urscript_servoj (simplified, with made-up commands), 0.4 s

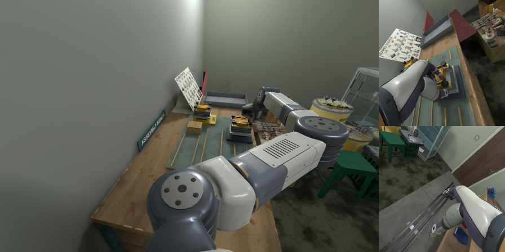R joints 97 15 -73 84 -120 94 -117, 624 1 274, 0 0 -100, 100 0 0, 96, tips 15 -12 123, 21 106 124, 4 106 125, -13 107 122, -28 104 102. L joints 92 17 92 64 -99 -50 8, 476 770 132, 0 3 -100, -4 -100 -3, 14, tips 15 -27 124, 15 -68 125, 6 -43 74, -10 -40 66, -22 -39 59. Torso joints 669. Base. Head 83 31. Camera 60 89 553, 10 85 -52, 99 -12 0
right: servoj([1.6850, 0.2552, -1.2776, 1.4581, -2.0971, 1.6414, -2.0350])
right: rq_move(0)
right: set_thumb([0.015, -0.012, 0.123])
right: set_index([0.021, 0.106, 0.124])
right: set_middle([0.004, 0.106, 0.125])
right: set_ring([-0.013, 0.107, 0.122])
right: set_little([-0.028, 0.104, 0.102])
left: servoj([1.6143, 0.3046, 1.6127, 1.1160, -1.7217, -0.8641, 0.1425])
left: rq_move(217)
left: set_thumb([0.015, -0.027, 0.124])
left: set_index([0.015, -0.068, 0.125])
left: set_middle([0.006, -0.043, 0.074])
left: set_ring([-0.010, -0.040, 0.066])
left: set_little([-0.022, -0.039, 0.059])
set_torso([0.669])
set_base([0.000, 0.000, 0.0000])
set_head([1.4496, 0.5490])

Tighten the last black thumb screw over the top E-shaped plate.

left: servoj([1.6199, 0.3034, 1.6195, 1.1238, -1.7097, -0.8563, 0.1104])
left: rq_move(233)
left: set_thumb([0.015, -0.031, 0.124])
left: set_index([0.015, -0.062, 0.125])
left: set_middle([0.006, -0.044, 0.074])
left: set_little([-0.021, -0.039, 0.059])
set_base([0.000, 0.000, 0.0001])
